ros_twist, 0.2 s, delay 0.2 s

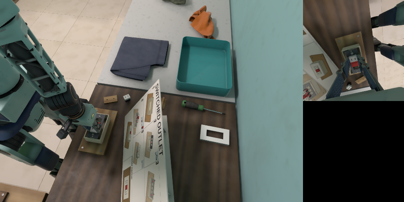R 313 -23 885, 0 15 -99, -100 0 0, 28. Base. Camera 611 -326 1601, -11 54 -83, 98 18 -1

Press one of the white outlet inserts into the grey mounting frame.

twist: {linear: {x: 0.000, y: 0.001, z: -0.004}, angular: {x: 0.00, y: 0.00, z: 0.00}}
gripper: {position: 0.044}
cmd_vel: {linear: {x: 0.000, y: 0.000}, angular: {z: 0.00}}
